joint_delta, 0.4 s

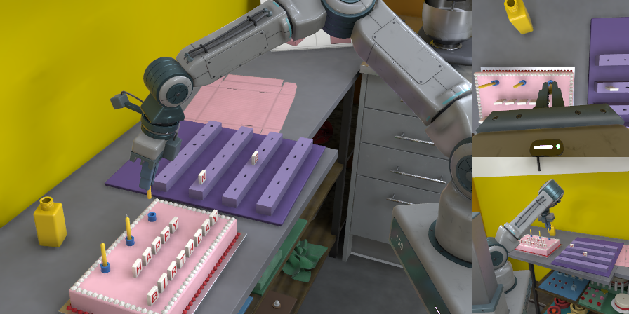R joints -121 -57 -114 91 -67 59 49, 637 -214 139, 23 -11 -97, -43 -90 1, 6. Torso joints 463. Base. Camera 599 847 804, -11 -86 -50, -99 13 0

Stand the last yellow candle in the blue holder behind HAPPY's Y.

R500495492509491489509494 B500500500
